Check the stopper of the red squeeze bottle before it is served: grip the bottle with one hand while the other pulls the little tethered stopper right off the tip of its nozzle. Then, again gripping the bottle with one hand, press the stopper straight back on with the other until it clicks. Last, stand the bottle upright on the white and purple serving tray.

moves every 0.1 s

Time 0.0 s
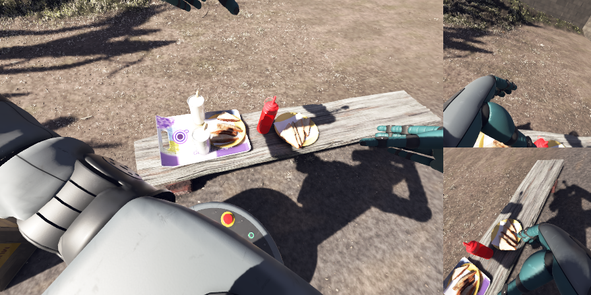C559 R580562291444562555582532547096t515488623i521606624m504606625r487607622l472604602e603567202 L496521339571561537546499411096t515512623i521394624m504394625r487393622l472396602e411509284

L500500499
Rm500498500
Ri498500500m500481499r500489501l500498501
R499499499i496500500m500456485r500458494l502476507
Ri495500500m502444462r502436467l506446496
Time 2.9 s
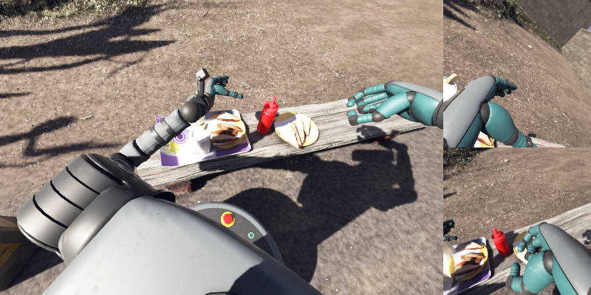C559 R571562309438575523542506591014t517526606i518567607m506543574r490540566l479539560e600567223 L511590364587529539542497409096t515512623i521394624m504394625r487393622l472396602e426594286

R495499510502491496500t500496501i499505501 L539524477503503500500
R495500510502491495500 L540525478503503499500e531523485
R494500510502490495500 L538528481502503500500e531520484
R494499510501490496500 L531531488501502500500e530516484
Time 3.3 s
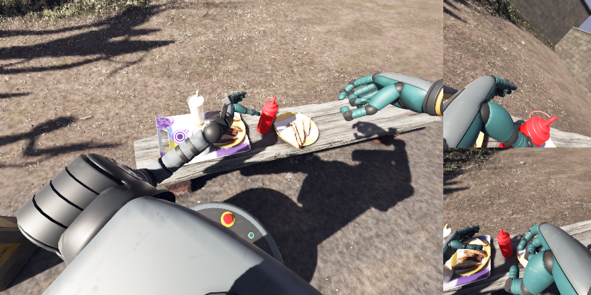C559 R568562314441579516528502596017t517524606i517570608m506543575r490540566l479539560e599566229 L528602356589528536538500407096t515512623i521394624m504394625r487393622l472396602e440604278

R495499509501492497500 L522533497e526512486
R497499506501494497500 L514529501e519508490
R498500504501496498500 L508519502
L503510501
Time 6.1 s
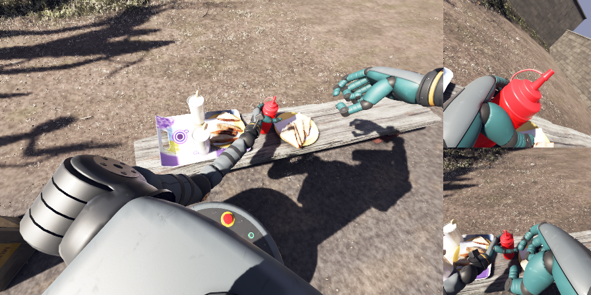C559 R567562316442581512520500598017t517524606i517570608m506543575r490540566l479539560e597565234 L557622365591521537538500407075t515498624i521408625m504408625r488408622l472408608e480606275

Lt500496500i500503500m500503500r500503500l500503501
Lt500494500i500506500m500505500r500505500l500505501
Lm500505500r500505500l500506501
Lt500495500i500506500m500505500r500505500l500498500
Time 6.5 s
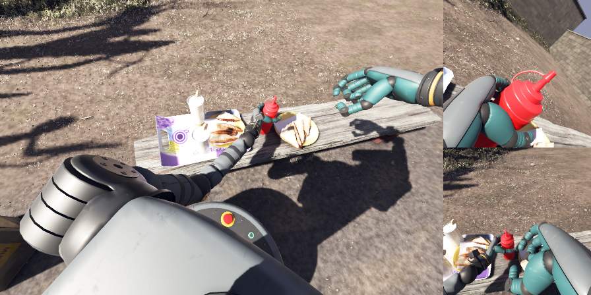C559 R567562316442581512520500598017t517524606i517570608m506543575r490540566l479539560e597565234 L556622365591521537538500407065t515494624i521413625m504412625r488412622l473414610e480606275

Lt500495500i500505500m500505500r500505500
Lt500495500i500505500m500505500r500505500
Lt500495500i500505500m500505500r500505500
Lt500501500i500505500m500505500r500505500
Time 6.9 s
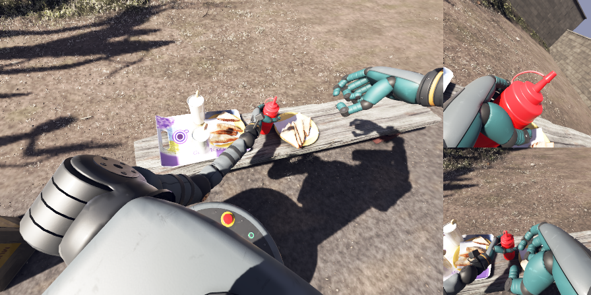C559 R567562316442581512520500598017t517524606i517570608m506543575r490540566l479539560e597565234 L557622365591521537538500407055t515489624i521419625m504418625r488418622l473411609e480606275

Li500505500m500505500r500505500
Li500505500m500505500r500505500
Li500505500m500505500r500505500
Li500505500m500505500r500505500
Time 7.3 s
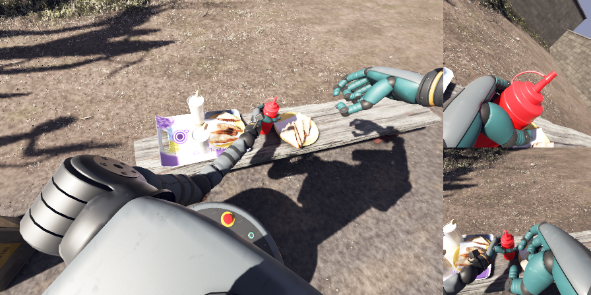C559 R567562316442581512520500598017t517524606i517570608m506543575r490540566l479539560e597565234 L557622365591521537538500407051t515491624i521425625m504424625r488424622l473411609e480606275

Li500505500m500505500r500505500
Li500505500m500505500r500505500
Li500505500m500505500r499500500
Li500505500m500505500r500499500
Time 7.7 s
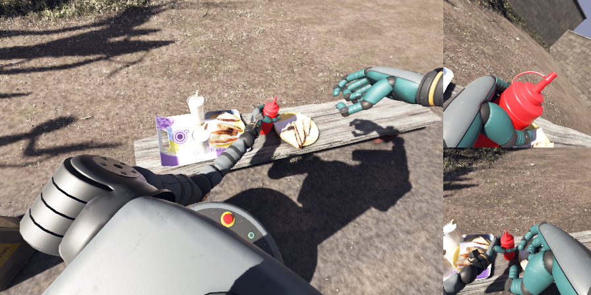C559 R567562316442581512520500598017t517524606i517570608m506543575r490540566l479539560e597565234 L557622365591521537538500407046t515492624i521431625m504430625r488428622l473411609e480606275

Li500499500m500505500
Li500499500m500505500
Lm500505500
Lt500490500i500506499m500502499r500501500
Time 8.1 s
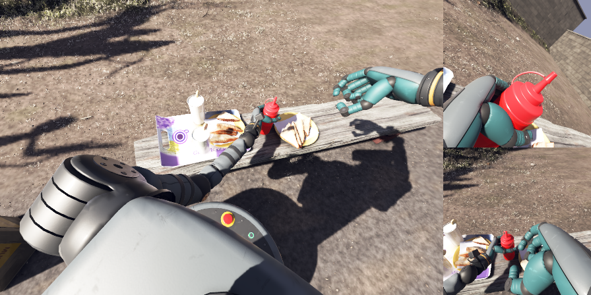C559 R567562316442581512520500598017t517524606i517570608m506543575r490540566l479539560e597565234 L557622365591521537538500407044t515492624i521430625m504435626r488426622l473411609e480606275

Lt501473496i500514496m500505497r500503499l499500500
Lt503458490i499520494m500509496r500505499
Lt504458488i499521493m500511495r500506499l500501500
Li499522493m500514494r500507499
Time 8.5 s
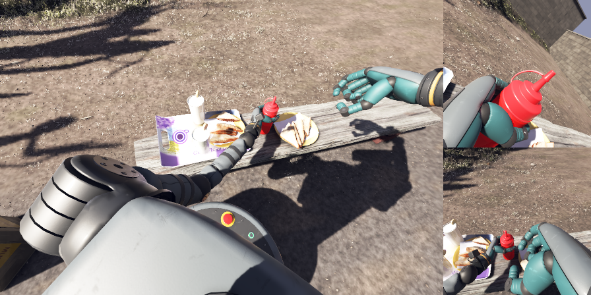C559 R567562316442581512520500598017t517524606i517570608m506543575r490540566l479539560e597565234 L557622365591521537538500407030t515480622i521434624m504436625r488428621l473413610e480606275

Lt503466490i499523492m501514494
Lm501514494r500507498l499497499
Lr501507498
hold
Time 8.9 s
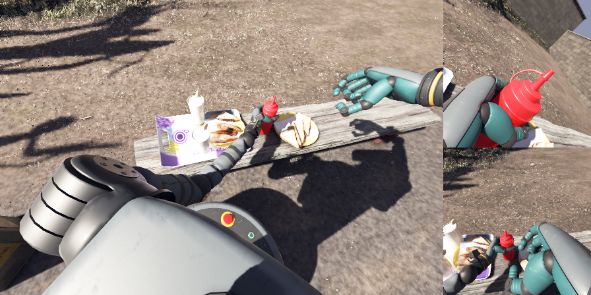C559 R567562316442581512520500598017t517524606i517570608m506543575r490540566l479539560e597565234 L557621365591520537538501407028t516480622i519435623m504438625r487430621l473414610e480606275

hold
hold
hold
hold
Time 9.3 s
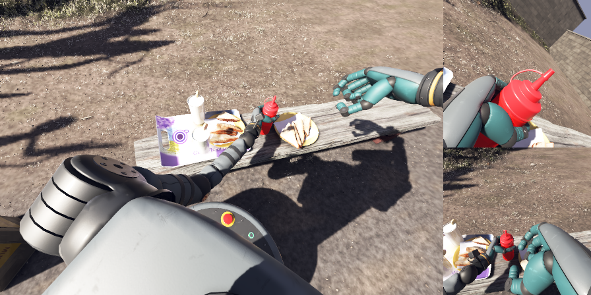C559 R567562316442581512520500598017t517524606i517570608m506543575r490540566l479539560e597565234 L557621365591521537538501407028t516480622i519435623m504438624r488430621l473414610e480606275

R496500503500499498500t500505500i500495500 L499496500t501466491i501522494m500512495r500506499
R492501507500497495500 L499490501e489500510
R485503512500495491500i501495500 L500481501e484499515
R480504517500494488500 L500474500e484497516
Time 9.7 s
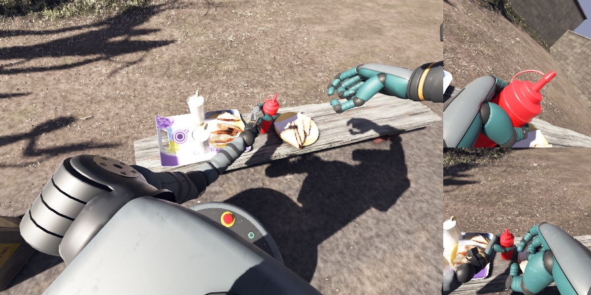C559 R564566326448585509515499599011t517529606i517565608m506543575r490540566l479539560e597565245 L556620372590521538539500408029t515481623i521434624m503438625r488430621l473413610e477608284

R477504520500493486500t500503499i501495498m500500499r500500499l500500499 L500471498
R477505521500492485500t500498500i500499500m500501500r500499500l501500500 L499470497
R477505521500492485500t500501499i500497499m500500499r500500499 L496473492500502500500
R477505521500492485500t500499501i499502501m500500501r500500501l500500501 L493477487500503500500
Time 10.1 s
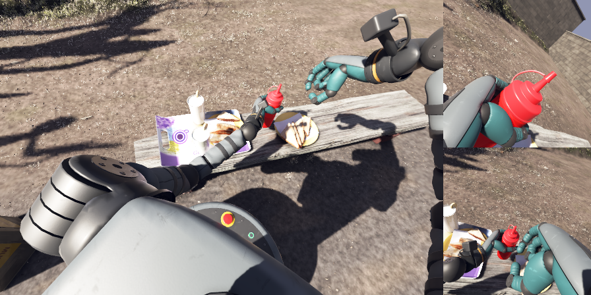C559 R556566327464593504505497600008t517530606i518563607m506543574r490540566l479539559e589557249 L556607364591520537538500407029t514481622i521435624m503438625r488430621l473413610e470605282

R478505519500492485500 L490484482500506500500
R479506517500493486500 L488489479501509499500
R480507517500494487500e482487517 L486494478501510499500
R481508517500494489500e483488514 L487496477500510499500
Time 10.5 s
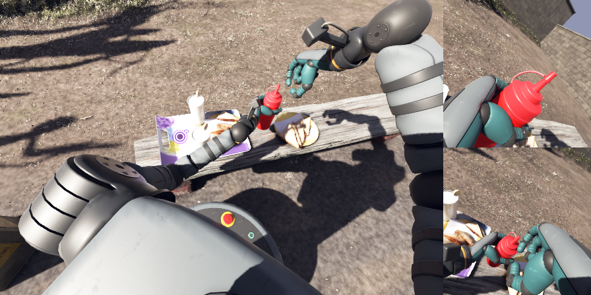C559 R546569336487599500492499600009t517530607i518564608m506543575r490540567l478539560e581551258 L551601355595520526526500403029t514481622i521435624m503438625r488430621l473413610e457606283

R484510515501495492500r500500499e485489513 L488497478500508499500
R487512512501497494500e488492510 L490498481500507500500
R490510508501498495500e491494507 L493498487501505500500t504465490r500507498l498498499
R493508505500498497500e492500505 L496499493501503500500
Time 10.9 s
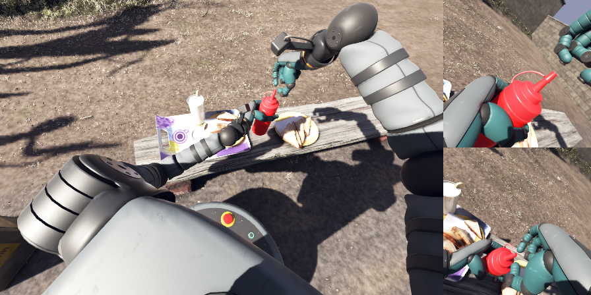C559 R541576348497600500485500599009t517530607i518564608m506543575r490540566l478539560e576549269 L547603353597519517518500402029t514481622i521435624m503438625r488430621l473413610e448607288

R496504503500499498500 L499498497
R498503501
R499501500 L500499499
hold
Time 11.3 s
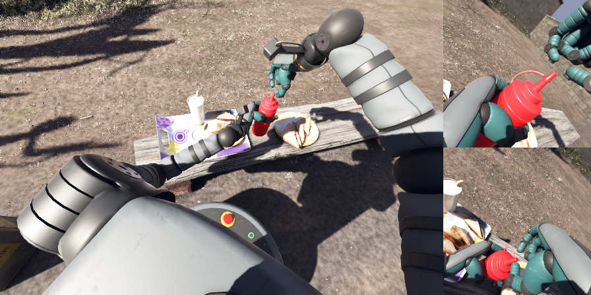C559 R540576343500600500485500599009t517530607i518564608m506543575r490540566l478539560e574547263 L546600346597519515515501401029t514481622i521435624m503438625r487431621l472413610e446604282

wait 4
R500499498
hold
hold
hold
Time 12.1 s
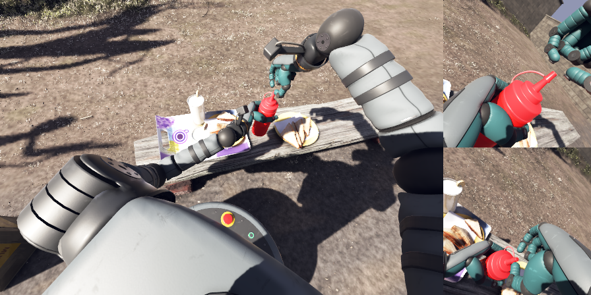C559 R540576343500600500485500599009t517530607i518564608m506543575r490540566l478539560e574547263 L546600345597519515515501401029t514481622i521435624m503438625r487431621l472413610e446604282

R502502500505500502500
R504505501510500503500
R504509501510500503500
R502511500508500503500
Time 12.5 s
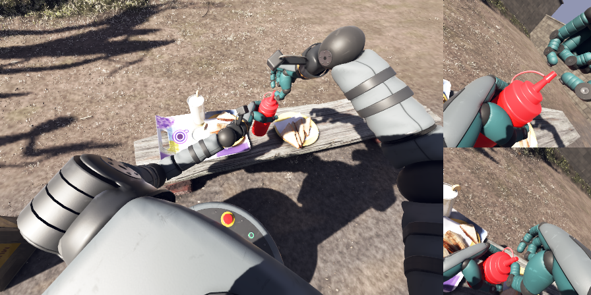C559 R541578344497599511485489598009t517530607i518564608m506543575r490540566l478539560e578552260 L546600345597519515515501401029t514481622i521435624m503438625r487431621l472413610e446604282

R500510500505500502500 Lt504466491l498497499
R500508499
hold
R500501499
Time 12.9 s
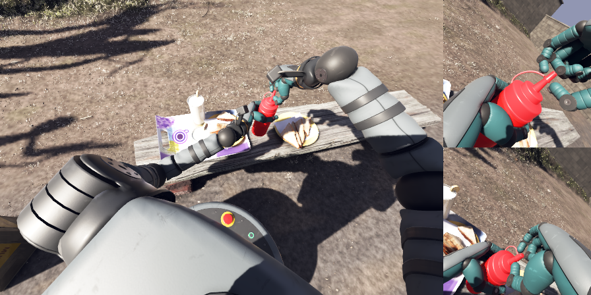C559 R541582344495599515485485598009t517530607i518564608m506543575r490540566l478539560e580556258 L546600346597519515515501401029t515481623i521435624m503438625r487431621l472413610e446604282

hold
hold
R501500500t501505500i501495500
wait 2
Rt500502500i501495500
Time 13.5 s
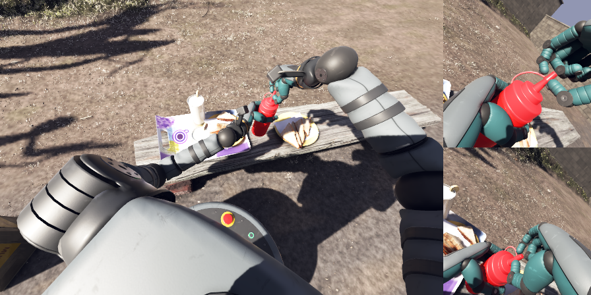C559 R541582345495599515486485598003t518534607i518561608m506543575r490540566l478539560e580556258 L546600345597519515515501401029t515481622i521435624m503438625r487431621l472413610e446604282

Rt499497500i500494500
hold
Rt500501499i500497498m500500499l501500499
Rt501510496i502492495m500500498r500500498l501501498
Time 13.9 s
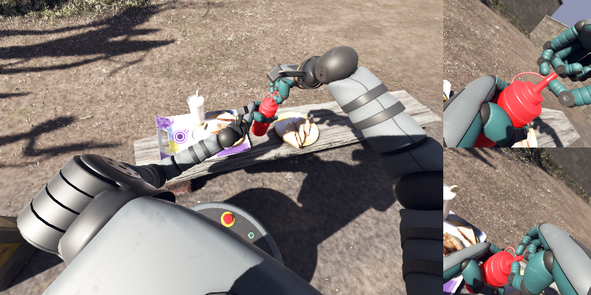C559 R541582345495599515486485598004t517532607i518558609m506543574r490540566l479539560e580556258 L546600345597519515515501401029t514481622i521435624m503438625r487431621l472413610e446604282

Rt502517491i503486490m500500497r500500497l501500497
Rt503520488i504482487m500500497r500500497l501500497 Li499522493l500497499
Ri503483489m500500497r500500497l501500497
Rm500500497r500500497
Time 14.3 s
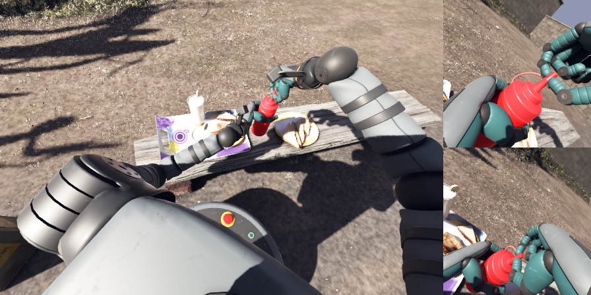C559 R541582344495599515485485598000t517537605i519556607m506543571r490540562l479539556e580556258 L546600346597518515515501401029t514481622i521435624m503438625r487431621l472411609e446604282

Rm500500497r500500497l500500498 Ll501500500
R500498500t503517490i504483489m500500497r500500497l500500498
R500496500t503518489i504482488m500500497l500500498
R500495499m500500497r500501497l500501498
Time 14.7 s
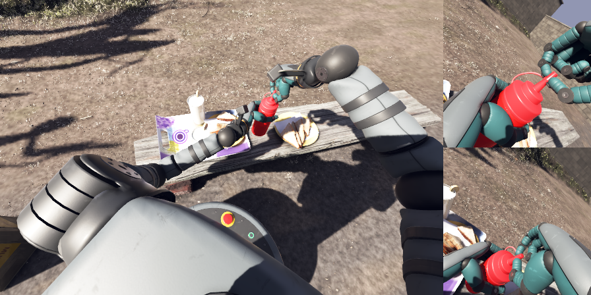C559 R541581345495599514485485598000t517537606i519555608m506543567r490540559l479539553e580555258 L546600346597518515515501401029t515481623i521435624m503439625r487431621l473412610e446604282

R500494499
R500493500t503519488i504481487m500500497l500501498
R500492500
R500491499m500501498r500501499l500501499
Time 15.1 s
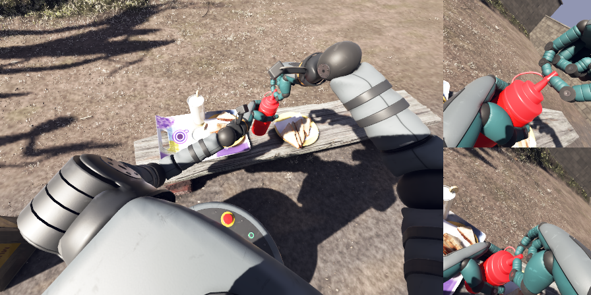C559 R541580345495599514486485598000t517537606i519555609m506543564r490541557l478541551e580554258 L546599345597518515515501401029t516481623i521435624m503439625r487431621l473412610e446604283

R500491499
Rt503520487i504480485m500502499
Rr499501499
R499494499
hold
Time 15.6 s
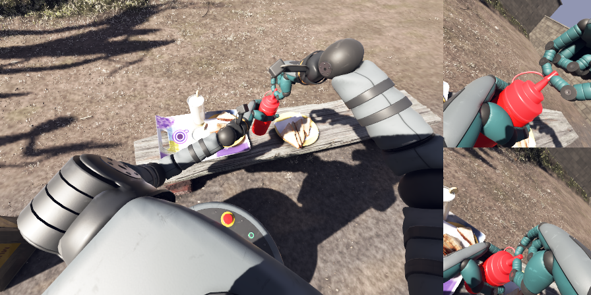C559 R541579345495599515486485598000t517537606i519555609m506545562r490542556l478541551e580554258 L546599345597518515515501401029t517481623i522435624m503439625r487432621l473412610e446604283

hold
R500494499
R500492499 Lt501465491m501512494
hold
Rt504521486i505480484r500501500
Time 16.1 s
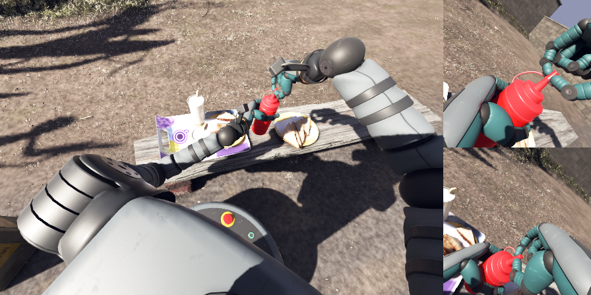C559 R541578345495599515486485598000t516537607i519554610m506545562r490542556l478541551e580554258 L546598345597518515515502401029t517481623i522435624m504439625r487432621l473412610e446604283

hold
hold
R500493499 Lt499465491
R500492499
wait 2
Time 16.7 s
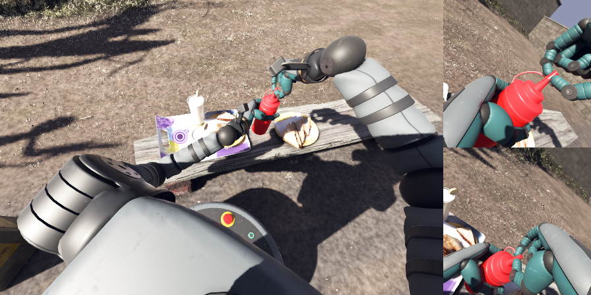C559 R541578345495599515485485598000t516537607i518554610m506545562r490543556l478541551e580553259 L546598346597518515515502401029t516481623i522435624m504439625r488432621l473412610e446604283

hold
R500492499
R500490499
hold
Rt504522485i505479483
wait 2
R500491499
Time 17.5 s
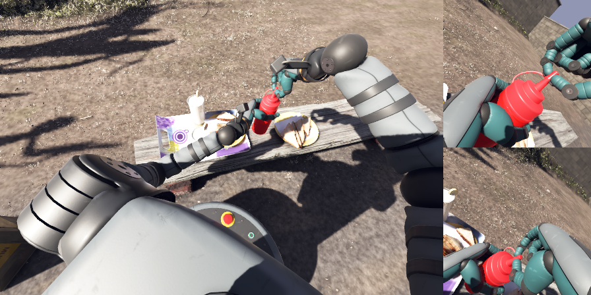C559 R541577345495599515486485598000t516537608i519554611m506545562r490543556l478541551e580553259 L546597346597518515514502401029t517481623i522435624m504439625r488432621l473412610e446604284

R500490499 Lt498465491r501506498
hold
Lt502463489i498521493m501509496r500504499
hold
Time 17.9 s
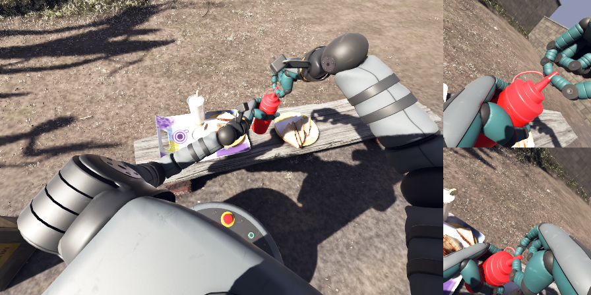C559 R541577344495599514486485598000t516537608i519554611m506545562r490543556l478541551e580553259 L546597346597518515514502401029t517481623i522435624m504439625r488432621l473412609e446604284

hold
R500490499
R500489499
R500489499
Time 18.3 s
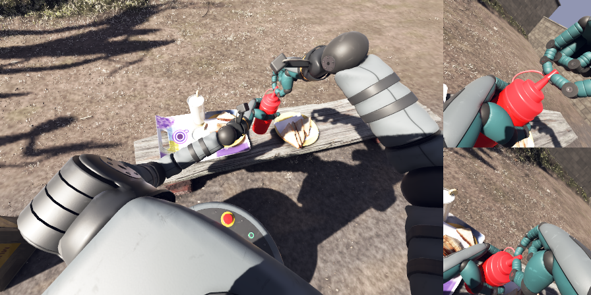C559 R541577345495599514486485598000t516537608i519554611m506545562r490543556l478541551e580552259 L547597345597518515514502401028t518480622i521435624m505439625r488432621l473412609e446604284

hold
hold
R500488499
R500487499
hold
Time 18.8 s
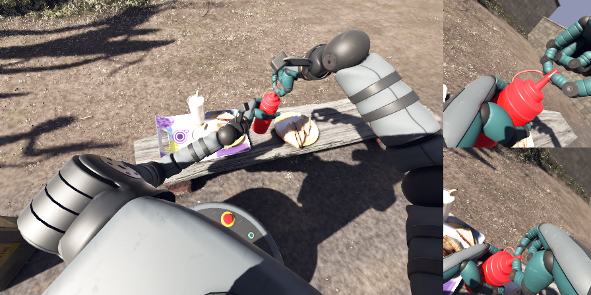C559 R541576344495599514486485598000t516537608i519554611m506545562r490543556l478541551e580552259 L547597345597517515514502401028t519480622i521435624m505439625r488432621l473412609e446604284

hold
hold
R500487499
R500486499
Rt504523484i505478481
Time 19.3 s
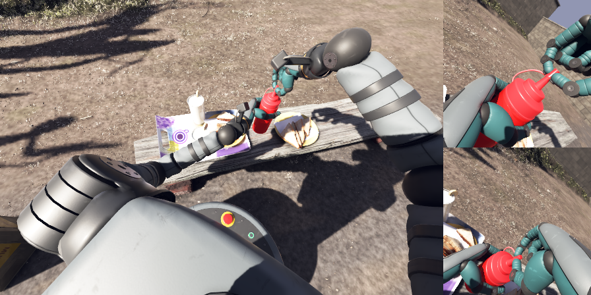C559 R541575344495599514485485598000t516537608i519554611m506545562r490543556l478541551e580552259 L547597345597518515514502401026t520479622i521435624m505440624r488432621l473412609e446604284

hold
hold
R501487499
R501486499
hold
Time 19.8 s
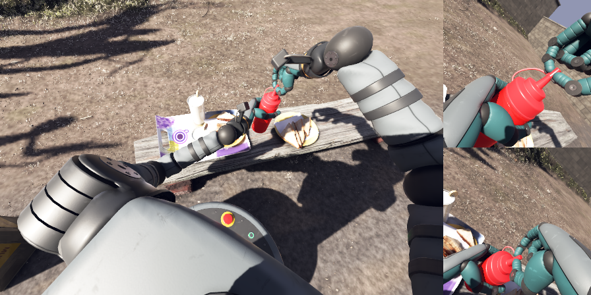C559 R541575344495599514485485598000t516537609i519554612m506545562r490543556l478541551e580551259 L547596345597518514514502401025t521478622i521435624m505440624r488433621l473411609e446603284

hold
hold
R500493500
R500500500
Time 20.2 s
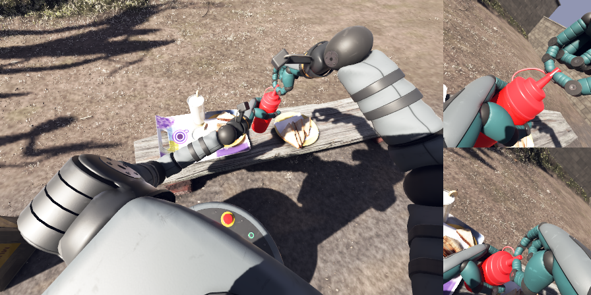C559 R541575345495599514485485598000t516537609i519554612m506545562r490543556l478541551e580552259 L547597346597518515514502401025t521478622i521435624m505440624r488433621l473411609e446603284

R500506499
R500509499
R500511499
R500511498 Lt500466489r500504499
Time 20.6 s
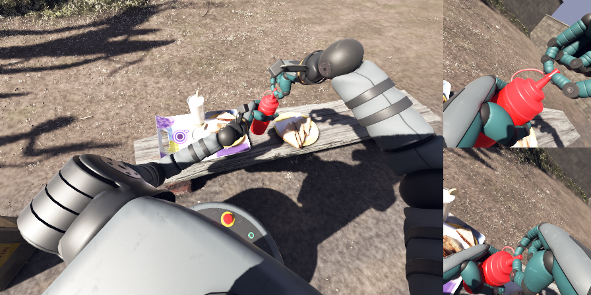C559 R541579345495599516485484598000t516537608i519554611m506545562r490543556l478541551e580554258 L546600346597519515515500401025t519478622i520435624m505440624r487433621l473411609e446604283

R501508498 L500501499500500500500
L500498499
hold
hold
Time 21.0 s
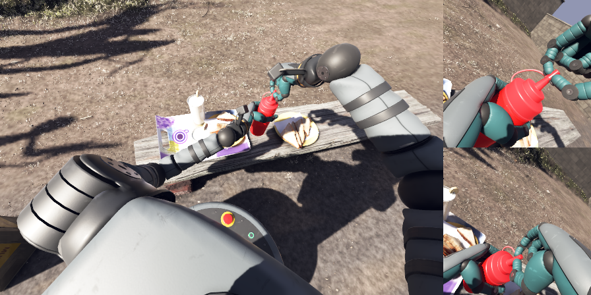C559 R541580345495599516485484598000t516537607i519554610m506545562r490543556l478541551e580555258 L546601346597519515515500401025t519478622i520435624m505440624r487433621l472411609e446604283

Rt504521487i504481484m500499501
Rt503510493i502491491m500499505r500499504l500499501
Rt502498499i500505496m500499508r500498508l501498506 Lt503467489l500501500
Rt502493500i499509498m500501508r500499506l501498507
Rt502492500i499510499m500500504r500499503l501499506
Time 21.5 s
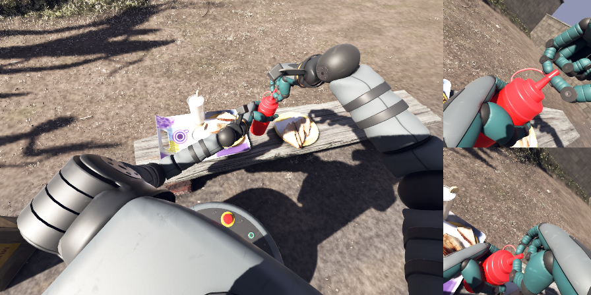C559 R541581345495599515485484598000t517536606i519557607m506544568r490541561l479540555e580555258 L546600345597519514515500401025t519478622i520435624m505440624r487433621l472411609e446604283

Rt501492501i498508501m500500502r500500502l500500504
R500501499t500497500i498506501m500500502r500500502l500500502
Ri499505501m500500502r500500502
Rt500501500i499504502
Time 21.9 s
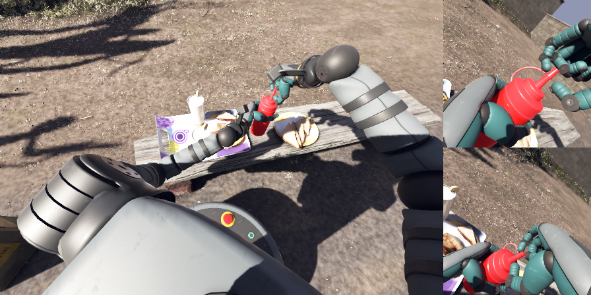C559 R541581344495599515485485598011t518529607i518565606m506545573r490541565l478539560e580555258 L546601346597519514515500401024t521478622i520435624m505441624r487434621l472413610e446604283

Rm500499501r500499501
Rt500501500m500499501
Ri499502502
hold
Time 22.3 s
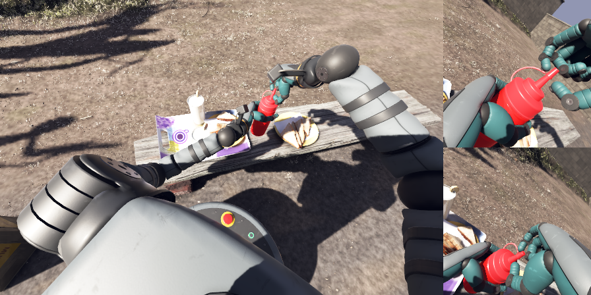C559 R541581344495599515485485598010t518530607i517566607m506544574r490540566l479539560e580555258 L546601346597519514515500401024t521478622i520435624m505441624r487434621l472413610e446604283

Ri499501502 L500503499
L500511499
Ri500499501 L505520498501500500500
Ri501498499 L514526495502499498500
